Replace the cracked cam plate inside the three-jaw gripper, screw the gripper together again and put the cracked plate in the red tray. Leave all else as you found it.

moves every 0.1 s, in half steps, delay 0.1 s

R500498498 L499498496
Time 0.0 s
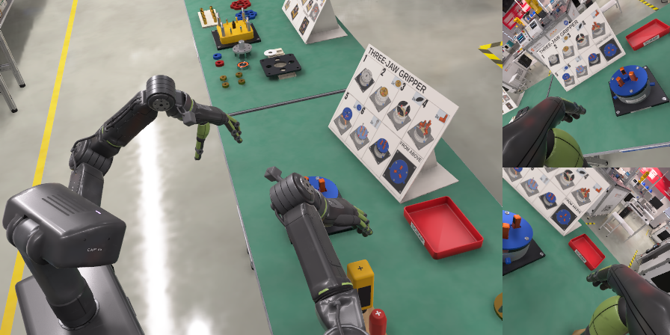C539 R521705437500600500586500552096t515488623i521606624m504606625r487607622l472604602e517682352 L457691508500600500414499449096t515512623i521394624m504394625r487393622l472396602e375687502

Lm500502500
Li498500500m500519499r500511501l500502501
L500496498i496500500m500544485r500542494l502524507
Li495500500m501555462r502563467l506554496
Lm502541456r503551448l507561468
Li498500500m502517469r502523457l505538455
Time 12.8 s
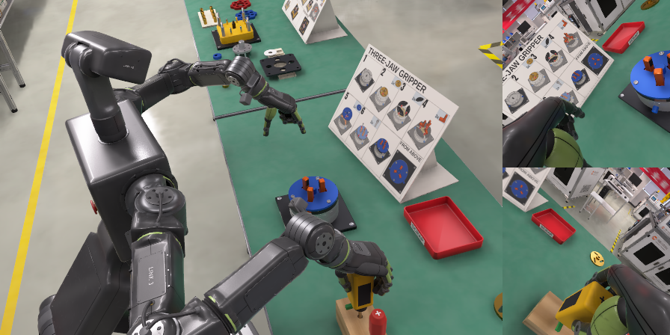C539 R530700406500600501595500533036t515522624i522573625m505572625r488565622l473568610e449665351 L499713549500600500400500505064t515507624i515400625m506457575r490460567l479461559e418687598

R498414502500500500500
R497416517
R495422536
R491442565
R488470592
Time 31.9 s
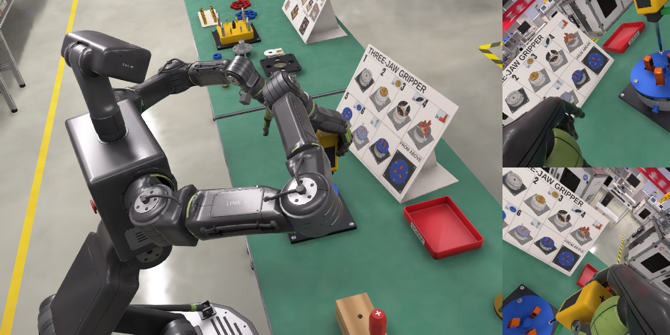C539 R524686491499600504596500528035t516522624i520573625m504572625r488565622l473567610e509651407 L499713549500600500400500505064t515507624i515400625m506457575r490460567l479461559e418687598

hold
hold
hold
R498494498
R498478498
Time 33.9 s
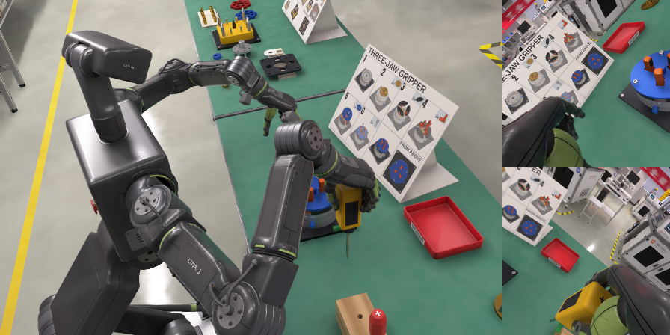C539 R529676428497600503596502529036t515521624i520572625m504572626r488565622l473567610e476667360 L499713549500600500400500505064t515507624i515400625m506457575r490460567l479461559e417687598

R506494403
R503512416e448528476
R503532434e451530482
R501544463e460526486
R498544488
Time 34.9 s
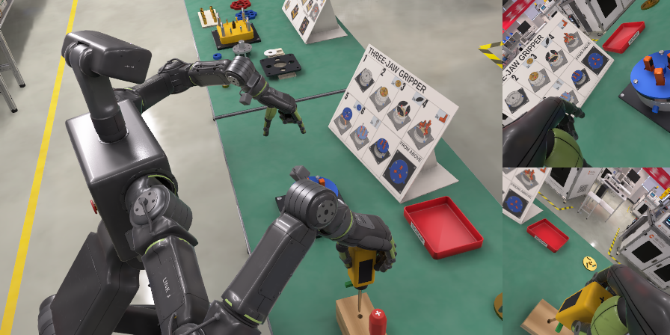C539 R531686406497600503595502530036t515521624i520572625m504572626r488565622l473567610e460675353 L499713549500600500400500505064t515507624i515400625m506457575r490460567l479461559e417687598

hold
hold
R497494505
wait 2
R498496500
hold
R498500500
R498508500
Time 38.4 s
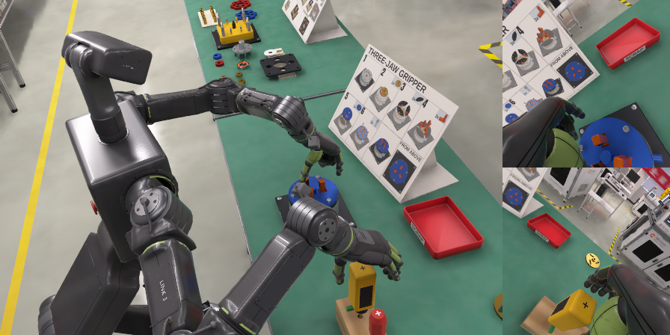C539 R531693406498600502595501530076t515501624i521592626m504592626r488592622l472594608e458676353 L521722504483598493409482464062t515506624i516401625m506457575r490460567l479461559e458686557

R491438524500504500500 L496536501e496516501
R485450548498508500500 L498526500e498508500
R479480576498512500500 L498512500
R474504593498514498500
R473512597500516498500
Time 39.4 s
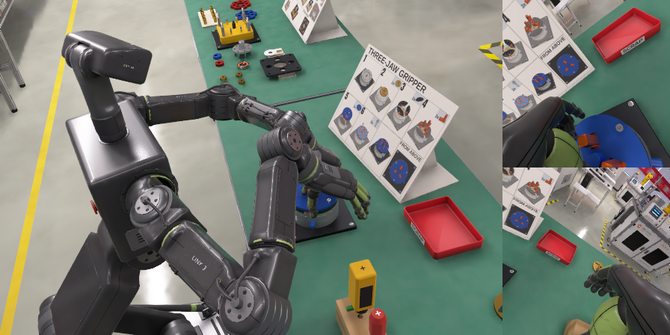C539 R521687444499600501600501509075t515502624i521592626m504592626r488592622l472594608e490661372 L521729504484599493408483464062t515506624i516401625m506457575r490460567l479461559e457689558

R487502537500506500500
hold
hold
hold
hold
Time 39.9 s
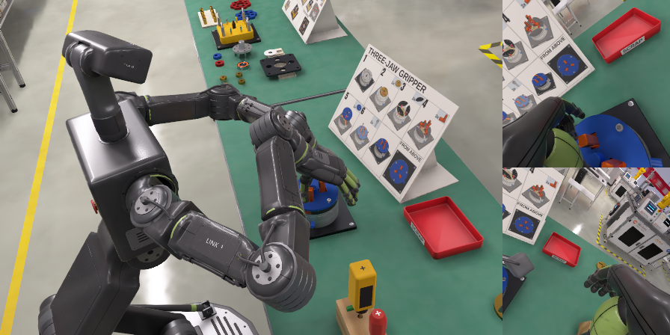C539 R519688451500600501600500505075t515502624i521592626m504592626r488592622l472594608e494659376 L521729503484599493408483464062t515506624i516401625m506457575r490460567l479461559e457689557

hold
R499498504 L497498505
L497498505
R496498501
L498498500
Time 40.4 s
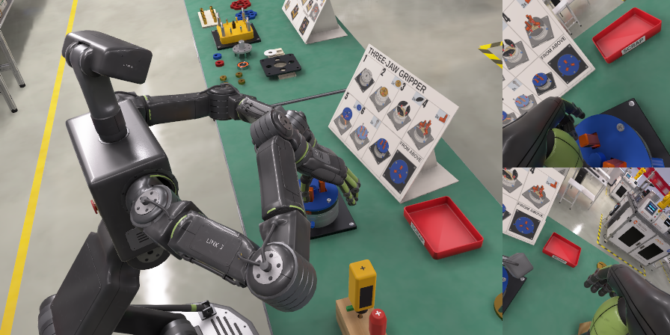C539 R520688452500600501600500505075t515502624i521592626m504592626r488592622l472594608e494659376 L521729504484598493408483464062t515506624i516401625m506457575r490460567l479461559e457689558

hold
hold
Rt500498500i499502500m500495499r500499500
Rt500494500i497507500m500477491r500484497l501492502
Rt500489500i495511499m501457470r501461482l503468500
Rt500488499i495511498m502460455r502452459l507447479
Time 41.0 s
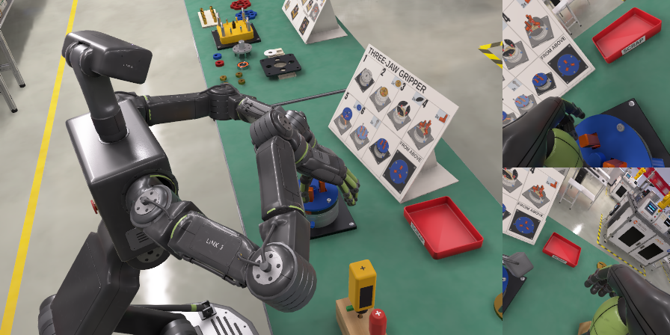C539 R519688452500600501600500505073t515498624i519597626m504575620r488582620l473588609e494659376 L521729504484598493408483464062t515506624i516401625m506457575r490460567l479461559e457689558

Rr502468453l505456456
Rr502487468l503479457
Rm500498493r501498488l499500475
Rm500500495l500502491
Rt500510501i500494502r500500495l500501496 Lt500495500i500506500
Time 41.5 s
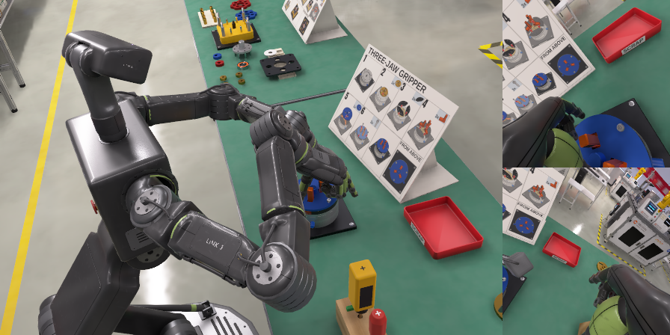C539 R519688452500600501600500505071t515488623i515606624m506543577r490540571l478539563e494659376 L521729504484598493408483464062t515506624i516401625m506457575r490460567l479461559e457689558

Rt500516501i500488502
Rt500515501i500488502 Lt500495500i500506500
Rt500512500i500489500 Lt500496500i500506500
Rt500513500i500490499 Lt500495500i500506500
Rt500513500i500491500 Lt500501500i500506500
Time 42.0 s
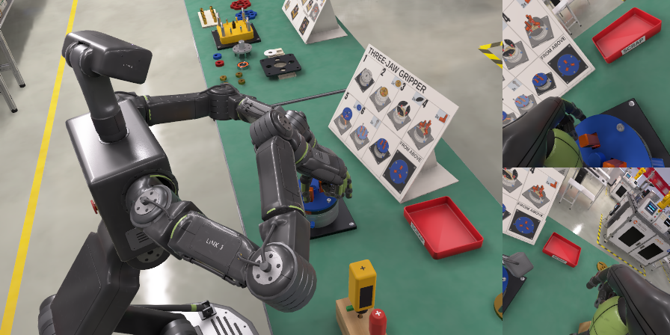C539 R519688452500600501600500505045t515507625i515590626m506543574r490540566l478539560e494659376 L521729504484598493408483464052t515500624i516409625m506457575r490460567l479461559e457689558

Rt500512500i500489500 Lt500496500m500500499r500500499
Rt500510500i500488500 Lt500487501i500512501m500500497r500500497l500500498
Rt500509500i500489500 Lt501478500i501519500
Rt500499500i500498500 Lt501478500i501521499m500500497r500500497l501500497
Rt501506499i501491499m500500499r500501499l501500498 Lt501479500m500500497r500500497
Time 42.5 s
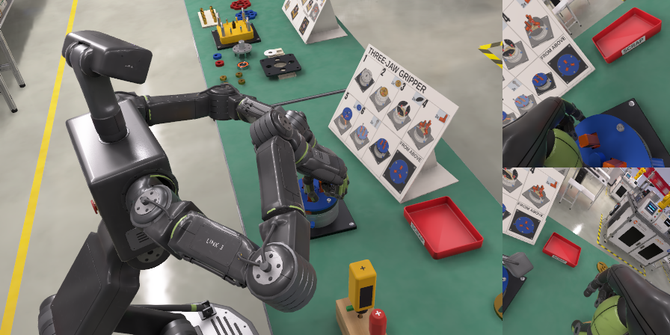C539 R519688452500600501600500505020t515524625i515573626m506543574r490540566l478539560e494659376 L521729504484599493408483464049t515497625i515411626m506456572r490460564l479461557e457689558

Rt500501499i500497499m500501500r500501500l501500499 Li501522499m500500497r500500497l501499498
Rt501509498i501490498m500500499r500500498l500500499 Lm500500497r500500497l500500498
Rt499500500i499499500m500500501r500500501l500500501 Lm500500497r500500497l500500498
Rt500504499i500495499m500500499r500500499l500501500
Rt499497501i499502501m500500501r500500501l500500501 Lm500500497r500499497l500499498
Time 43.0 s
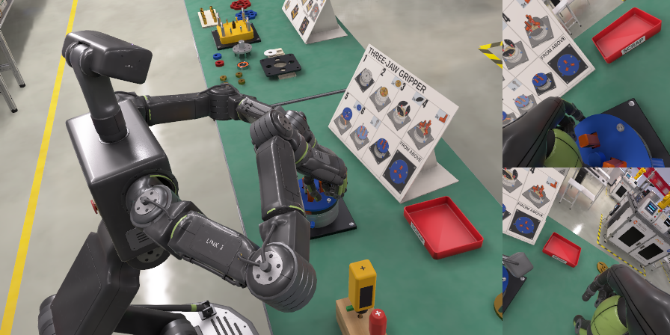C539 R519688452500600501600500505012t515528623i516567625m506543574r490540566l479539559e494659376 L521729504484599493408483464048t515497625i515412626m506456567r490461560l479460554e457689558

Rt500504499i500496499m500500499r500500499l500500499
Rt500497501i500503501m500500501r500500501l500499500 Lm501500497l500499498
Rt501505499i501495499m500500499r500500499l500500499 L498496500
Rt500497501i499502501m500500501r500500501l500500501 L498484500t500479500m500499498r500499499l500499499
L498470500
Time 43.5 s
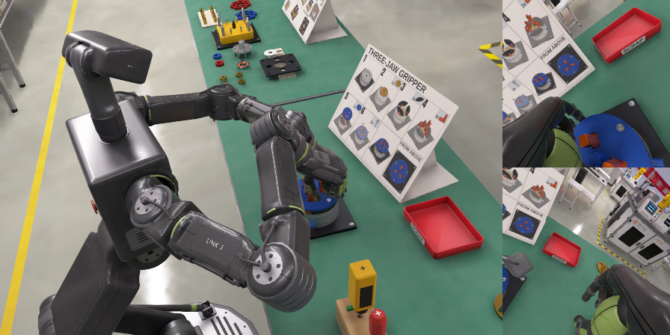C539 R519688452500600501600500505010t515529623i516565625m506543573r490540565l478539559e494659376 L521729504484598493408483464048t515497625i515411626m507456563r490460558l478459552e457688558

Ri499503501 L498464500
R496498503 L498462500r500499499
R495504513500490500500 L498460498
R493512524500480500500 L498458500t503478496i502516496r499499499
R494514530500476500500 L497448505t502480495i501515496r499498499
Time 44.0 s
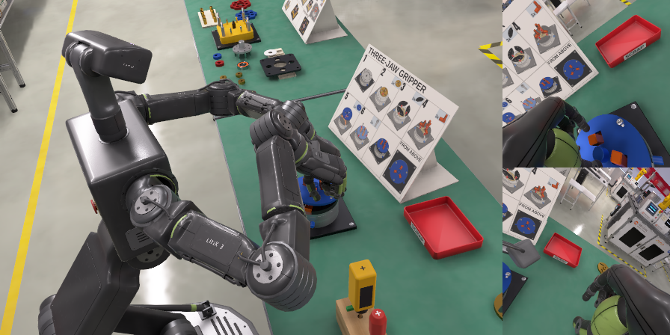C539 R519688454499600501600500510014t515526624i515568626m506543574r490540566l478539560e494659377 L521720504484599493408483464020t514479625i516433625m506455562r490458556l478458551e458684558

R495510526502480500500 L496448509t501483496i501515496
R495504515 Lt499504502i498495503m500501512r500502510l501503509
L496492503t499507503i498493504
R496496501 Lt500505503i499494504
R498498500 Lt500498501i500502501
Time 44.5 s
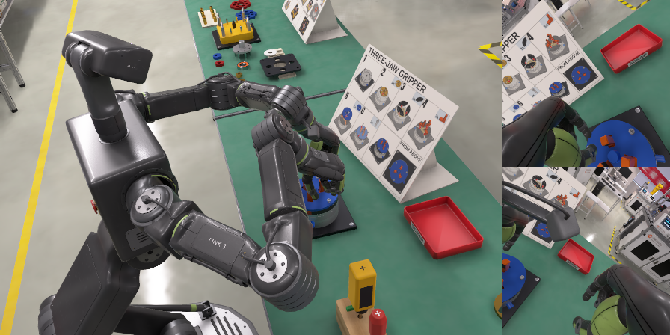C539 R518691458499600501598500521014t515526624i515568626m506543574r490540566l478539560e495660377 L521712505484598493408483464008t515470624i515438625m506457573r490460565l479461559e458681558

Lt500495500i500505500
Lt500494500i501506500
Li501506500
Lt500496500i501506500
Lt500496500i501505499
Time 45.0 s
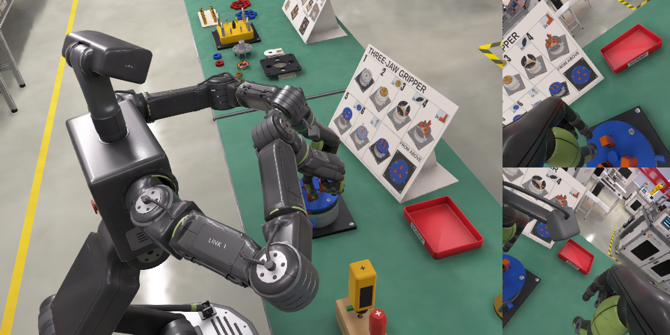C539 R519691458499600501598500520014t515526624i515568626m506543574r490540566l478539560e495660377 L521712505484598493408483464000t515464624i516445626m506456574r490460566l479461560e458681558

Lt500504500i500499500
L496500501t500517500i498479500
L496502501t500528500i498469500
L498502500t500535500i499461499
L498502498t500529500i500471499
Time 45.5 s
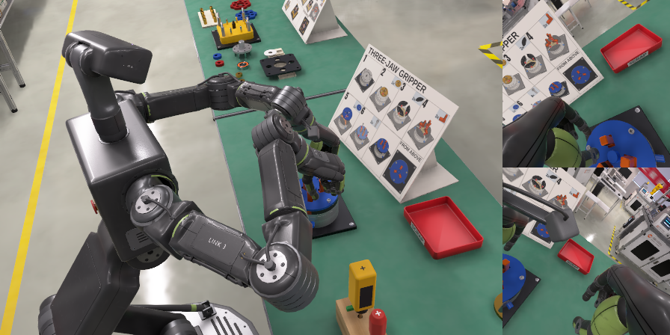C539 R519691458499600501598500520014t515526624i515568626m506543574r490540566l478539560e495660377 L521713505484598493408483464027t515482625i515424626m506456574r490460566l479461560e458681558

L496502499
L496502499
L498502500
L498502500
L496502501
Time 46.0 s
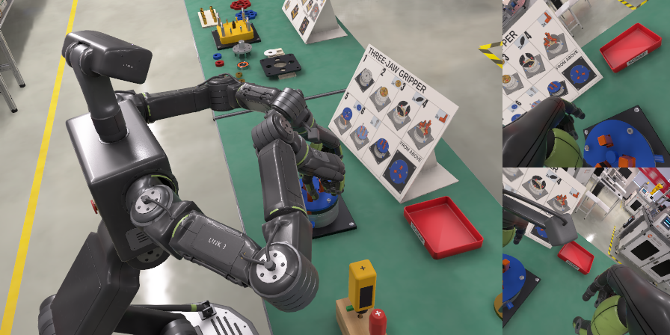C539 R519691458499600501598500520014t515526624i515568626m506543574r490540566l478539560e495660377 L521714505484598493408483464062t515506625i515401625m506456574r490460566l479461560e458682558

L496502499
L498502500
L498502500
L498502500
L496502499
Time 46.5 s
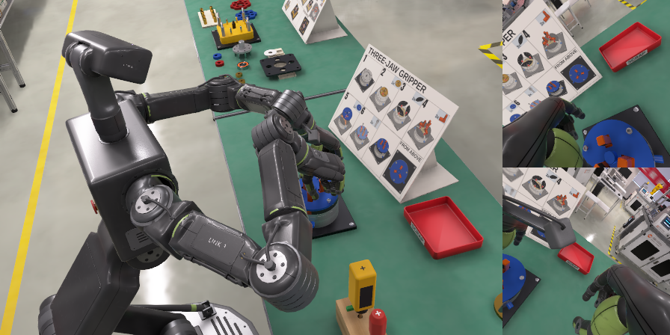C539 R519691458499600501598500520014t515526624i515568626m506543574r490540566l478539560e495660377 L521715504484598493408483464062t515506625i515401625m506456574r490460566l479461560e458682558

L496502499
L498502498
L498502500
L498502500
L496502501
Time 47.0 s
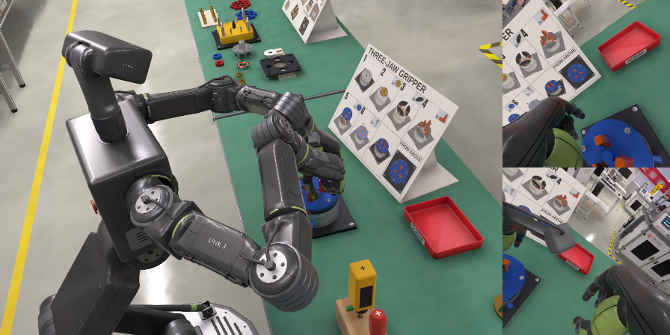C539 R519691458499600501598500520014t515526624i515568626m506543574r490540566l478539560e495660377 L521716504484598493408483464062t515506625i515401625m506456574r490460566l479461560e458683557

L496502499
L498502500
L498504500
L498512500
L496520501
